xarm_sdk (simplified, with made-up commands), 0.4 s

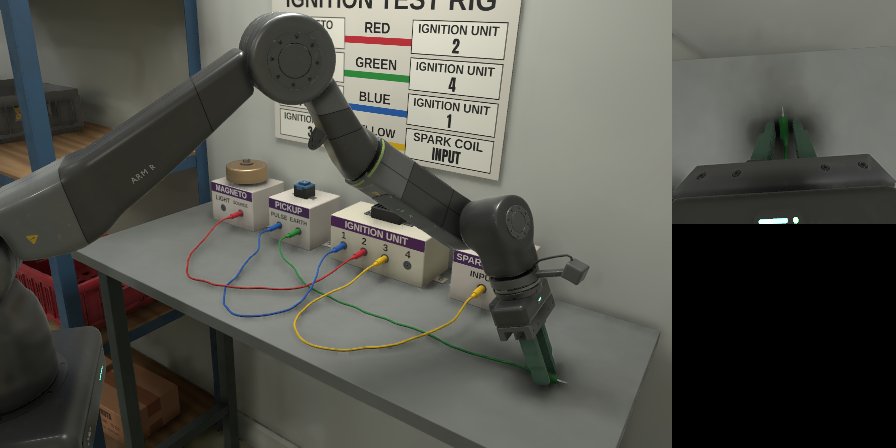R 786 -110 15, 27 -32 -91, -77 -63 0, 24. Camera 312 -665 496, 26 89 -37, 96 -27 2
arm.set_servo_cartesian([785.7, -109.5, 15.1, -179.8, -24.6, -50.8])
arm.set_gripper_position(188)

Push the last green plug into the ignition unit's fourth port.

arm.set_servo_cartesian([785.4, -109.5, 14.3, -179.8, -24.5, -50.8])
arm.set_gripper_position(2)
